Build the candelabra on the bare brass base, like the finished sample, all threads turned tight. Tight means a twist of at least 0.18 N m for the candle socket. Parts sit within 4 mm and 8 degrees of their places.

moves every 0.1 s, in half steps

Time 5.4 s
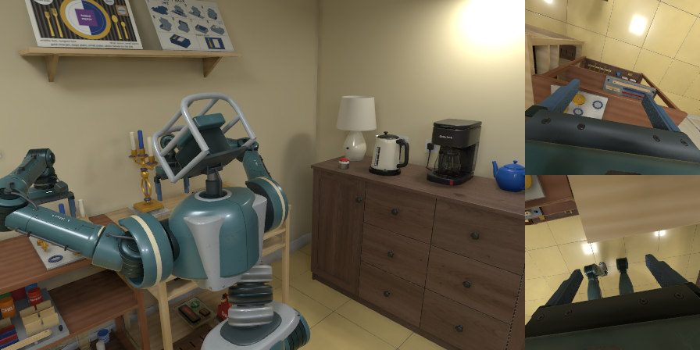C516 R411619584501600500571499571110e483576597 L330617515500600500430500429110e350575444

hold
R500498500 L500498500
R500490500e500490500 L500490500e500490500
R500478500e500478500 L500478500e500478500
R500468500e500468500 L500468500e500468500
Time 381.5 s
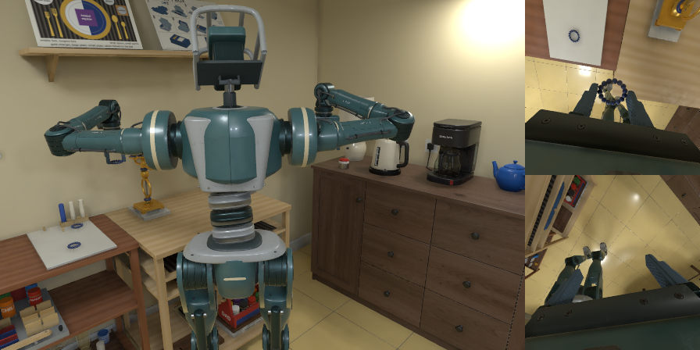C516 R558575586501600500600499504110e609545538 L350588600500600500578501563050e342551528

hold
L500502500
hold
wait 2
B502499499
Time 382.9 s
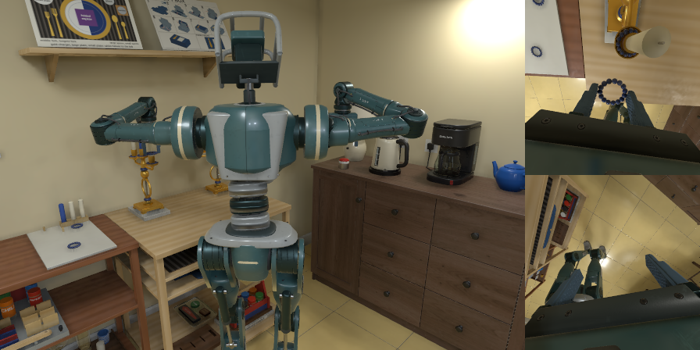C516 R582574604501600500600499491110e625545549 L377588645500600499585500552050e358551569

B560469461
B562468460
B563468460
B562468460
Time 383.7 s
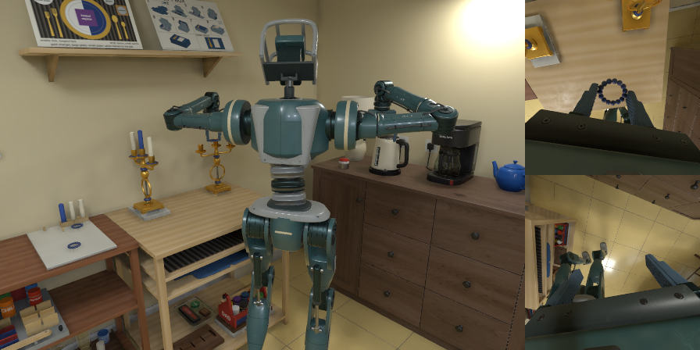C516 R628575628501600499595499469110e657545564 L438588712499600499595501532050e402551644

B539480475
B531484480
B523489484
B515493490
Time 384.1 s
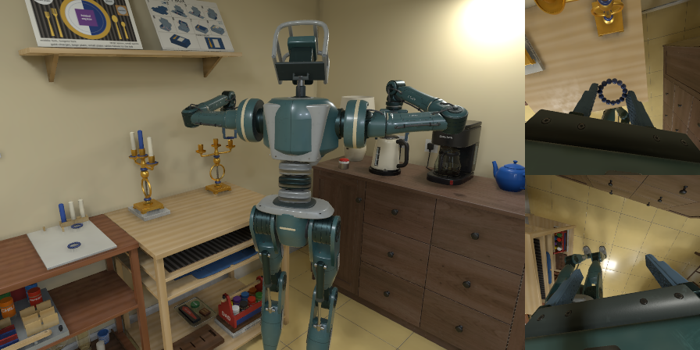C516 R640575631501600499593499464110e667545567 L455588727499600499596501526050e418551663

L497500499501500497500
hold
hold
hold
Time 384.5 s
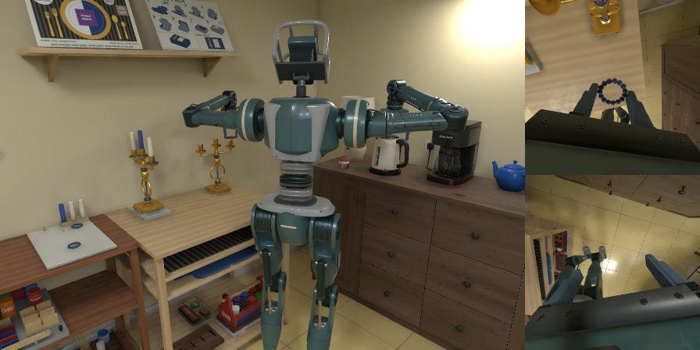C516 R640574631501600499593499464110e668545567 L455588727500600500597500526050e419551664

hold
hold
hold
hold
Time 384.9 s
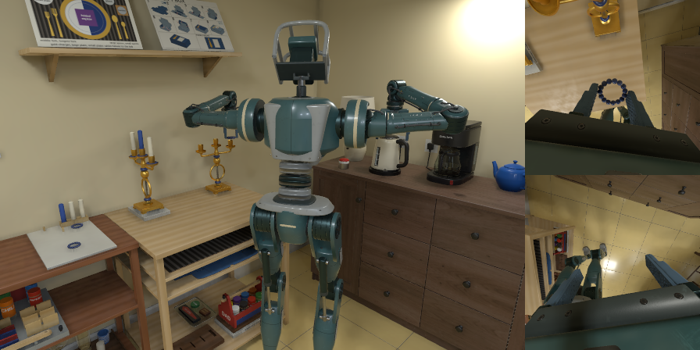C516 R640574631501600499593499464110e668545567 L456588728500600500597500526050e419551664

L489500513
L476500528
L460500548
L447500562501500502500
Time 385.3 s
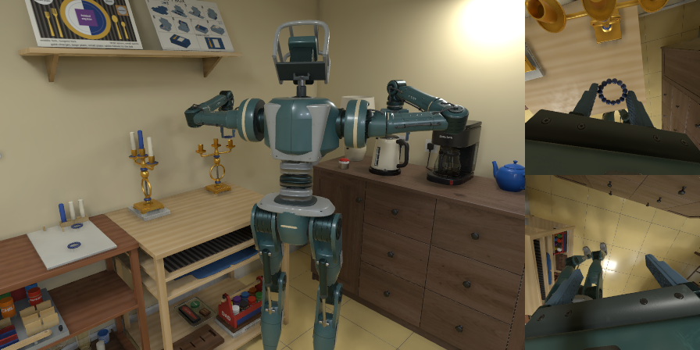C516 R640574632501600499593499464110e668545567 L449588735501600499597499526050e421551667

L440500570
L435502574
L434502577504500503500
L438502575
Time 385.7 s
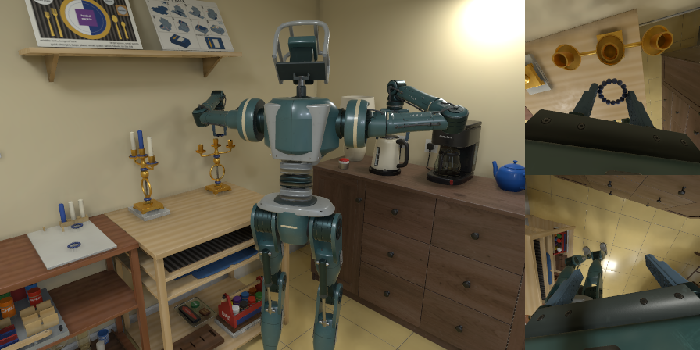C516 R640575632501600499593499464110e668545567 L438589748500600500597500526050e428552676

L450508569
L465518559
L482526539
L492526520
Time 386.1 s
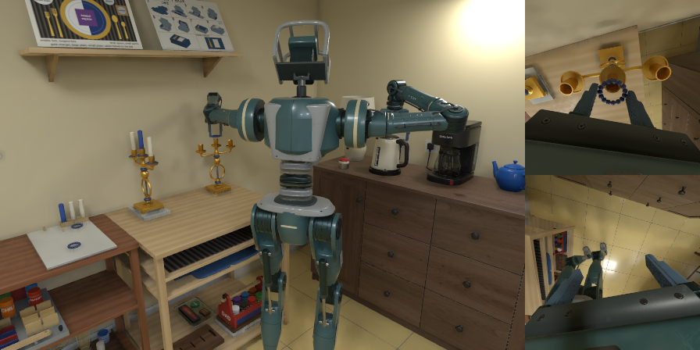C516 R641575632501600499593499464110e668545567 L430592760500600501597500526050e440550686

L497516508
L499506503
hold
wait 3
L500498500
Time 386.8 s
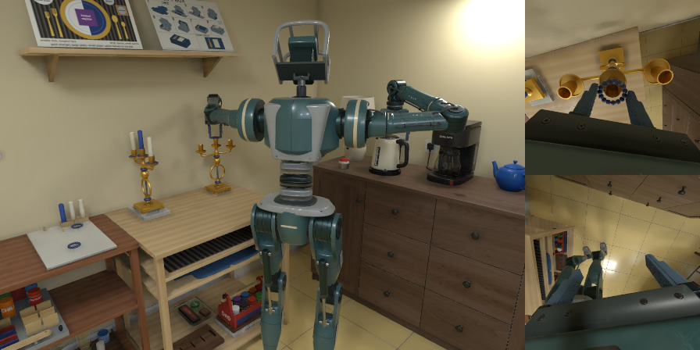C516 R640575632501600499593499464110e668545567 L429594761499600501597500526050e440551687

hold
hold
hold
L500510500
L500522500
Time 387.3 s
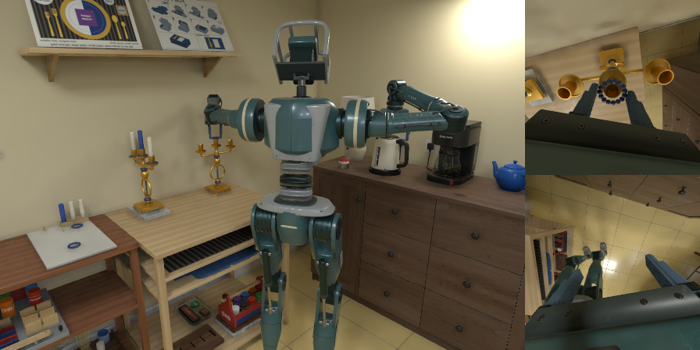C516 R641575632501600499593499464110e668545567 L429595761499600501597501526050e440551687

L500534500
L500540500
L500536500
L500528500
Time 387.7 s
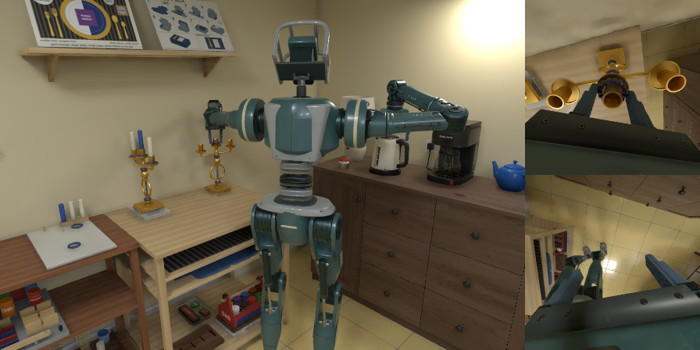C516 R640575632501600499593499464110e668545567 L429602761499600501597501526050e440554686

L500514500
hold
L500500500
hold
L500500500498500501513
hold
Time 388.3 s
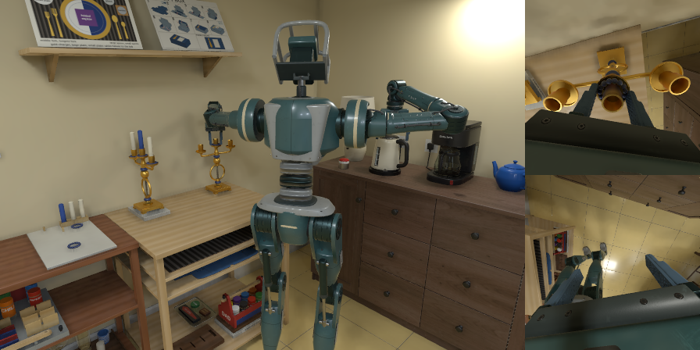C516 R640575632501600499593499464110e668545567 L429604761499600501597501526052e440555686

hold
hold
L500496500
L500480500
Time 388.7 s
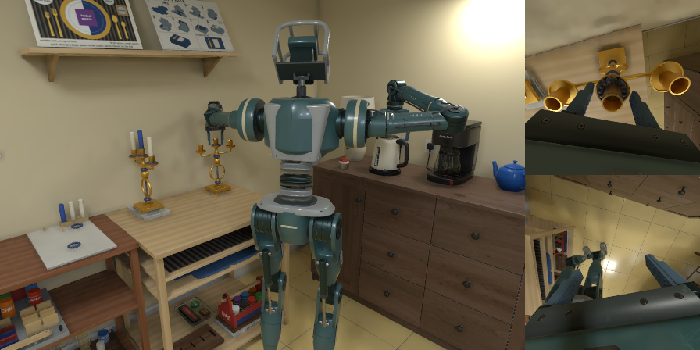C516 R640575632501600499593499464110e668545567 L429604761499600500597501526063e440555687

L502460499
L507440492502500499500
L516430483
L532444463
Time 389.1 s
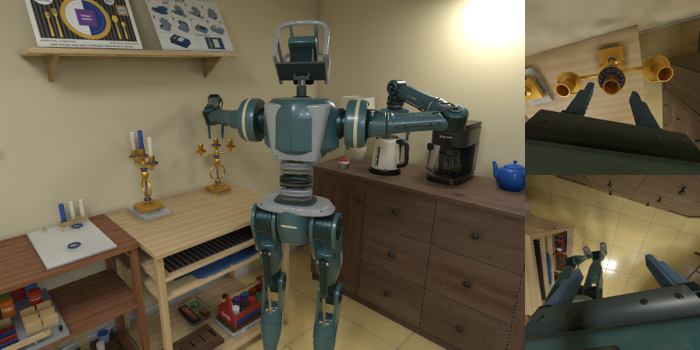C516 R641575632501600499593499464110e668545567 L431592759499600501597500526063e438551685

L551468442
L563488426
L571496420
L574500416
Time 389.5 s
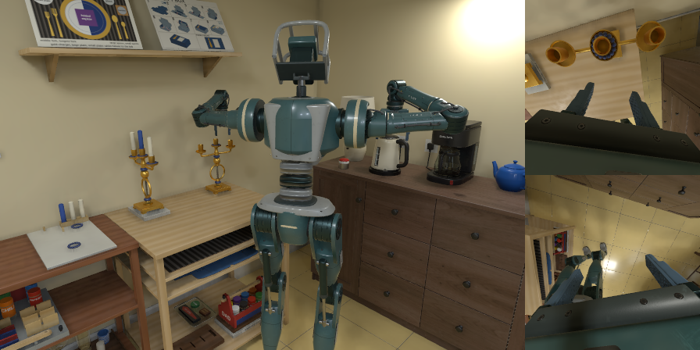C516 R640574632501600499593499464110e668545567 L442588748499600502597501526063e427553675

L575502418
L572502422
L566502427
L552502444
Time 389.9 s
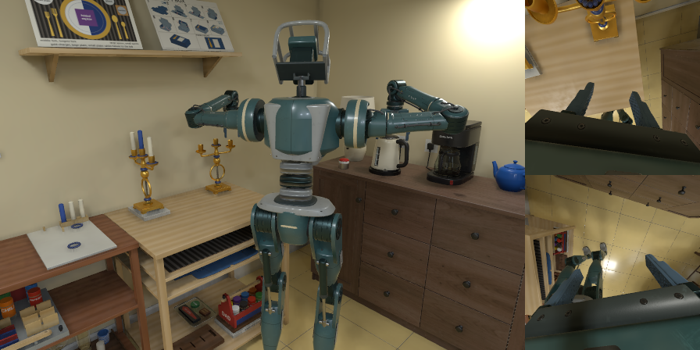C516 R640575632501600499593499464110e668545567 L457588731498600502597501526063e421552667

L534502462
L518502482
hold
L502500499
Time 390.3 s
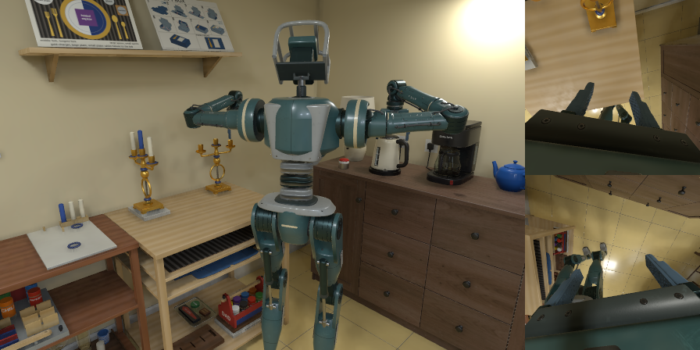C516 R640575632501600499593499464110e668545567 L463588724499600501597501526063e420552666

hold
B499500500
B496503504
B489507510
B481513517
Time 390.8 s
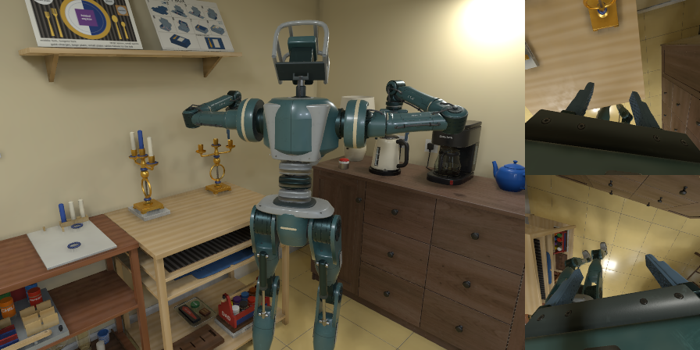C516 R639575632501600499594499465110e667545567 L460588722499600501596501527063e417552663

B473517523
B465522529
B458525535
B453529540
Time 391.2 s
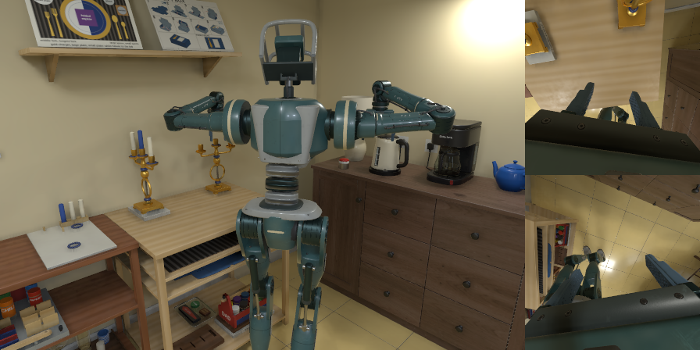C516 R625575630501600499596499471110e655545568 L440588708499600501594501534063e399552643

B449531544
B446533547
B443534548
B442535549
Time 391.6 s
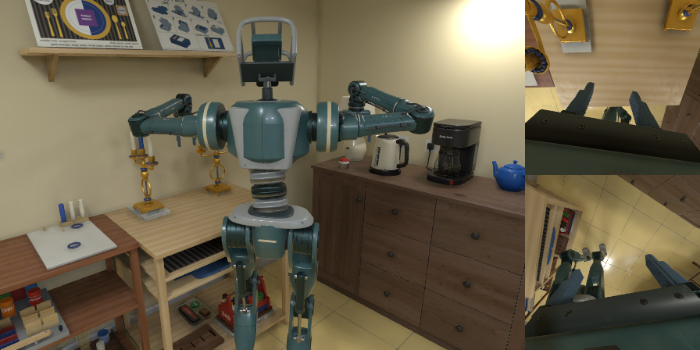C516 R598575626501600499599499484110e637545568 L406588678499600501589501546063e372552607

B442535549
L500500500 B443534549
B446532547
B449530543
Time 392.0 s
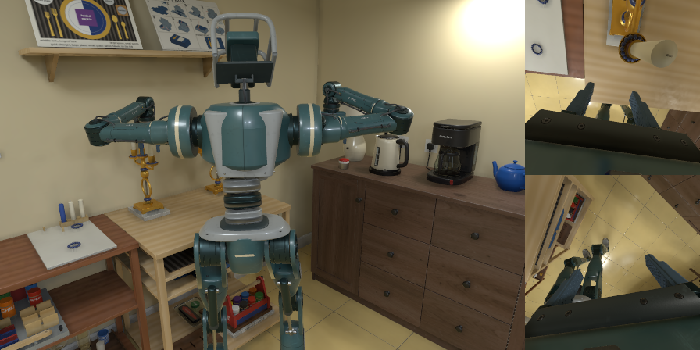C516 R568574615501600500600499501110e617545565 L369588636499600501580500560063e350552565

B454528539
B460525534
B467521529
B475516522
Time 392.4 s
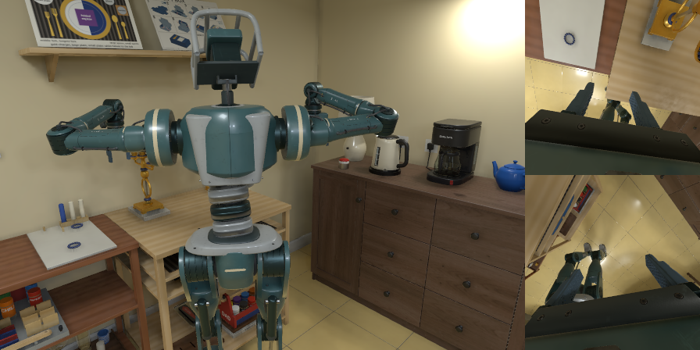C516 R551574606501600500599499510110e604545561 L351588608499600501574500567063e338552533

B482511516
B490506509
hold
hold
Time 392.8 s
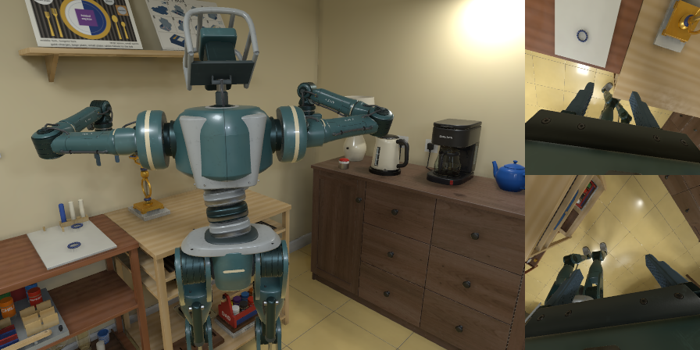C516 R544574602501600500599499514110e600545559 L344588595499600501571500570063e335552523

hold
hold
hold
hold
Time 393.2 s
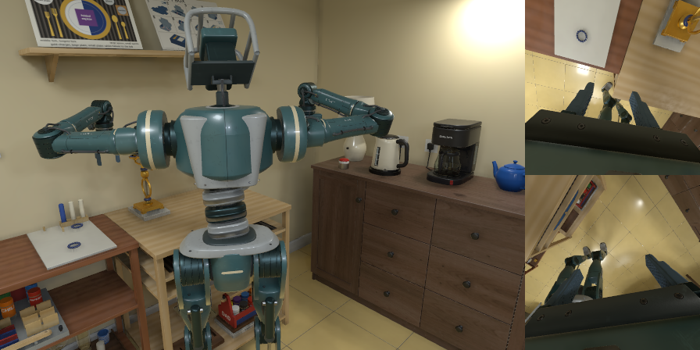C516 R544574602501600500599499514110e600545559 L344588596499600501572500570063e335552524

hold
L488516495500494500503
L475534491500488500500
L456556485500480500500
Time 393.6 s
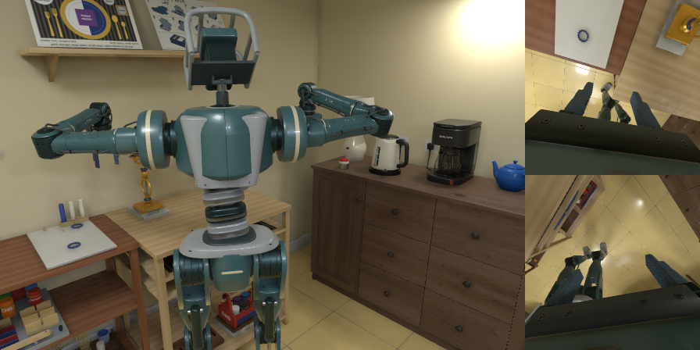C516 R544575602501600500599499514110e600545559 L342591595499600500569501573066e335552522

L443570482500472500500
L437580479500468500500
L436584477499468498500
L433586476500468500500
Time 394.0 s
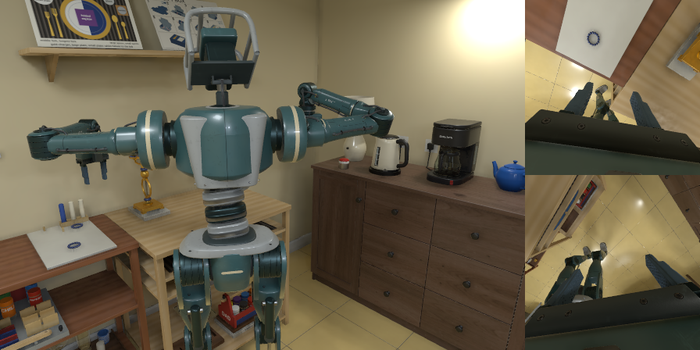C516 R544575602501600500599499514110e600545559 L329608591499600500551501586066e335552516

L433586476500468500500
L434584478500468500500
L434584478502468499500
L437586479500468500500
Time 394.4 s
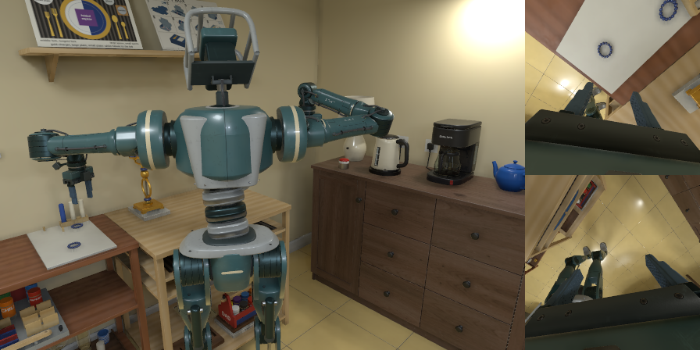C516 R544575602501600500599499514110e600545559 L315626586500600500529500596066e335553516

L442590480500470500500
L454596486500476500500
L463600485501482502500
L475600491501488502500
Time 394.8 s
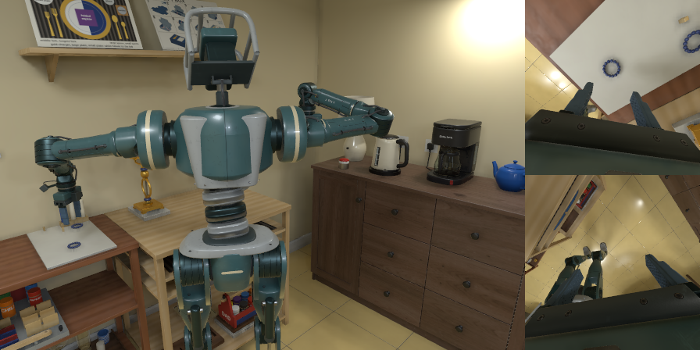C516 R544575602501600500599499514110e600545559 L305646582500600499511500599066e336560522

L487594496
L495574498500498500500
L497550499
L500524500
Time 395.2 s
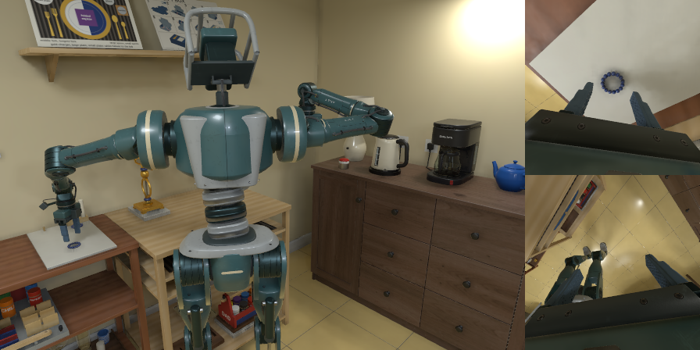C516 R544575602501600500599499514110e600545559 L302662581500600500508500600066e338568528

hold
hold
hold
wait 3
L499500503
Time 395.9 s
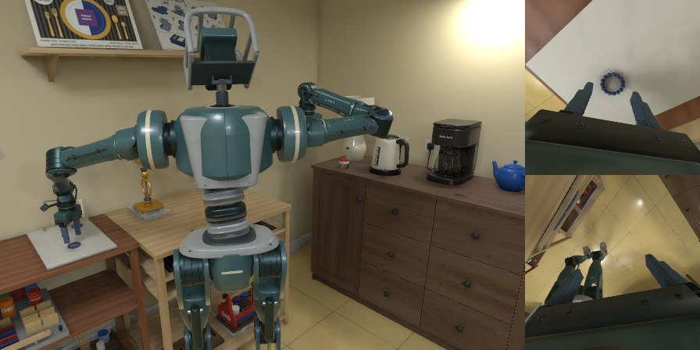C516 R544575602501600500599499514110e600545559 L303663581500600500508500600066e338569528

hold
hold
hold
L502518499
L501536497e507514517
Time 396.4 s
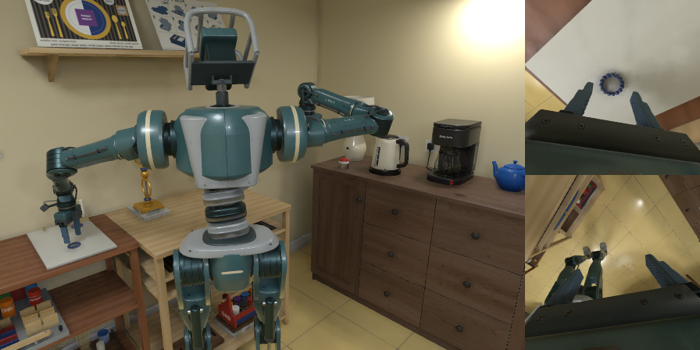C516 R544575602501600500599499514110e600545559 L302663582500600500508500600066e338570529

L501540497
L498530501
L500520500
hold
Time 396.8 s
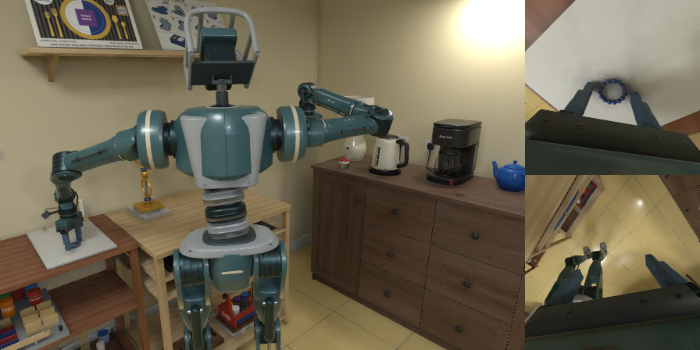C516 R544575602501600500599499514110e600545559 L303671581500600500508500600066e340573532

hold
hold
L500498500500500500474
hold
L500500500
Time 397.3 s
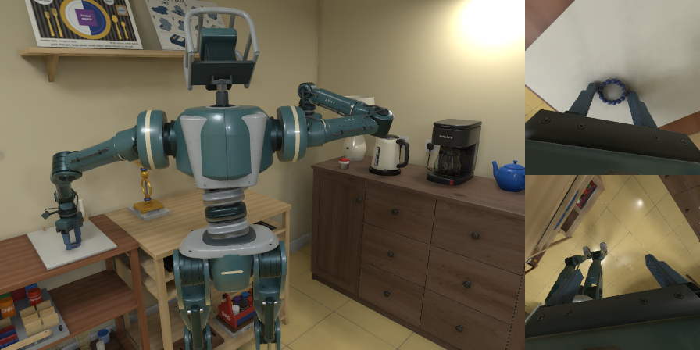C516 R544575602501600500599499514110e600545559 L302671581500600500508500600053e340573532

hold
hold
hold
L500490500
L500470500
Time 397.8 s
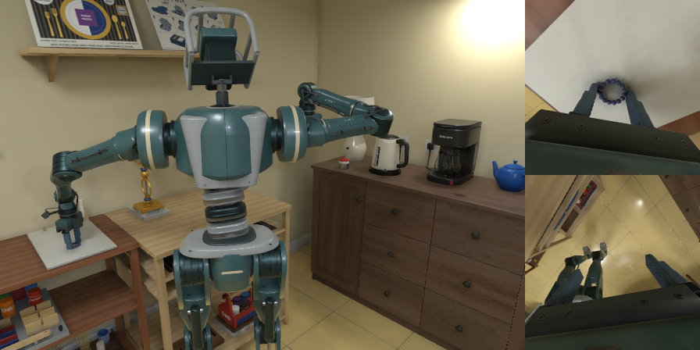C516 R544575602501600500599499514110e600545559 L303671581500600500508500600050e339573532

L498442501
L500416500
L502400499
L504392500
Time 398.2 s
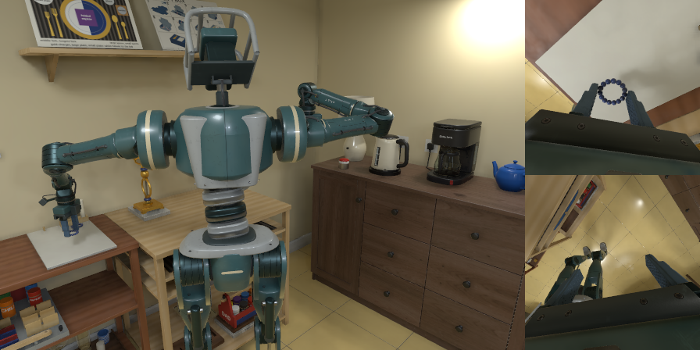C516 R544575602501600500599499514110e600545559 L303654581500600500508500600050e336563525

L511392503500498500500
L524392508500494500500
L538398512499492498500
L551406516499490498500
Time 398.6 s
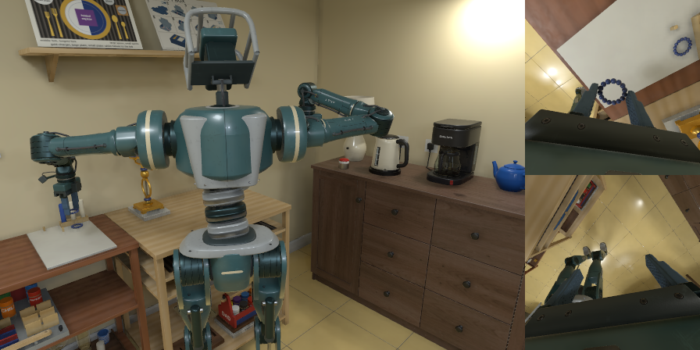C516 R544575602501600500599499514110e600545559 L307631583500600500505500600050e335554517

L563414521499486498500
L573420523500484500500
L578424525500484500500
L579426526499484498500
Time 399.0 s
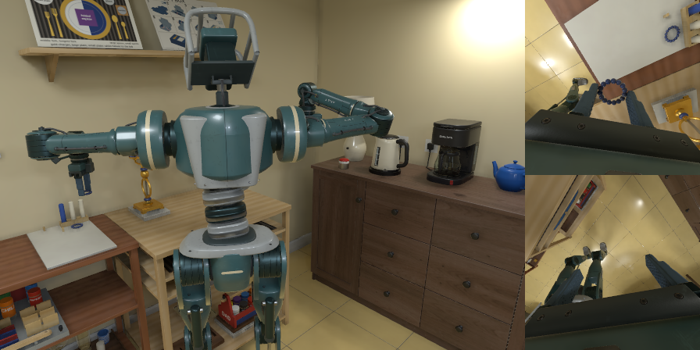C516 R544575602501600500599499514110e600545559 L320616587499600500495500600050e335551514

L579428526499484498500
L579428526499484498500
L576428525499484498500
L574430525499486498500
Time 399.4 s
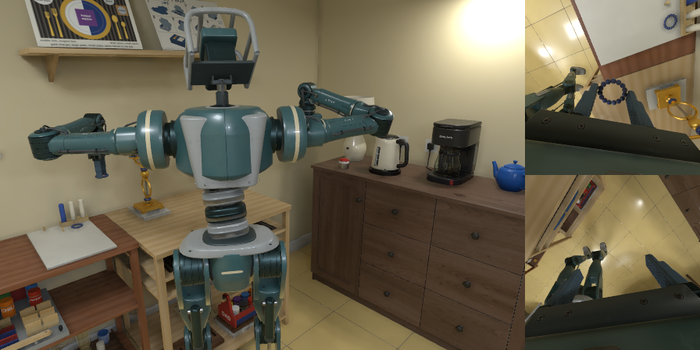C516 R544575602501600500599499514110e600545559 L339598593500600500482500598050e335552519

L562442519500488500500
L546458514500490500500
L527476508
hold
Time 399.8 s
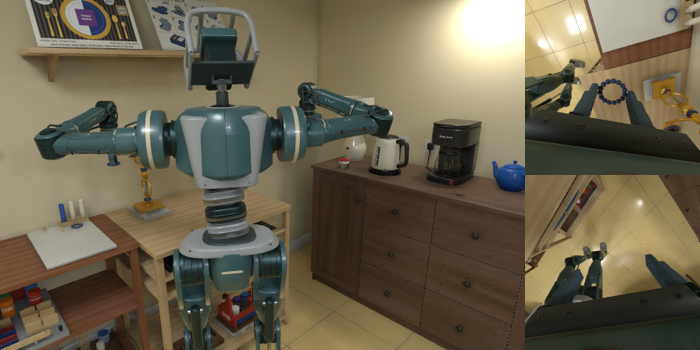C516 R544575602501600500599499514110e600545559 L349589597500600500476500597050e335553526

L503498501
hold
hold
L500502500500498500500 B502499499
B505496496
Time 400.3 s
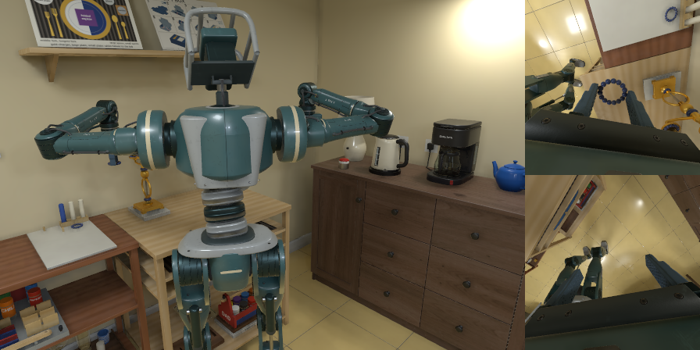C516 R544575602501600500599499514110e600545559 L350588597500600500475500597050e335553526

L499500503500500500500 B511492492
B517487488
L502500504 B522483484
B527479481
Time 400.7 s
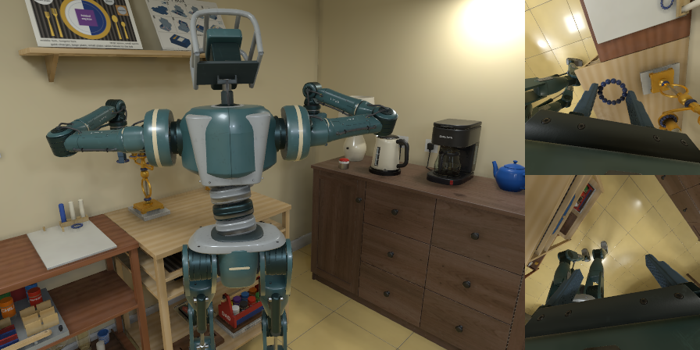C516 R551574607501600500599499511110e605545562 L356588608500600500478500598050e340553538

B532476477
B537472474
B541469471
B544466468
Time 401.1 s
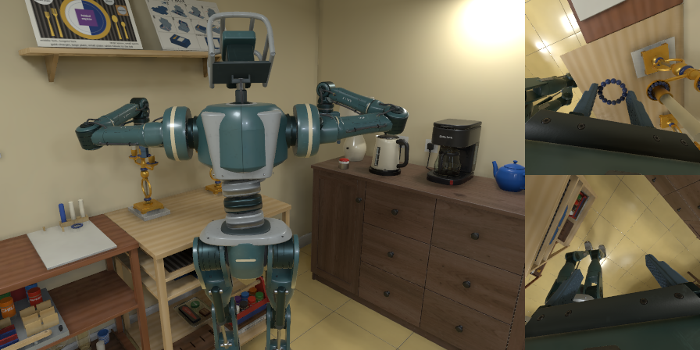C516 R564574615501600500600499504110e618545568 L370588629500600500485500599050e351553564

B546464466
B549462465
B551461464
B552459462
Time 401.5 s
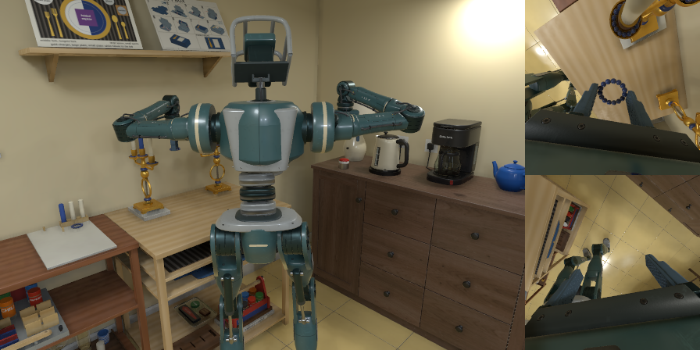C516 R587574627501600500600499494110e636545576 L395588661500600500495500600050e370553599

B552459462
B552459462
B551460463
B549461464
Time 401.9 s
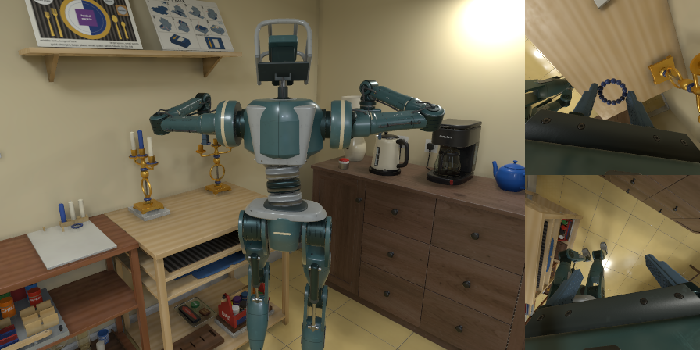C516 R617575639501600500598499482110e656545581 L431588697500600499507501600050e395553634

B547463465
B545465467
B542468469
B539470472
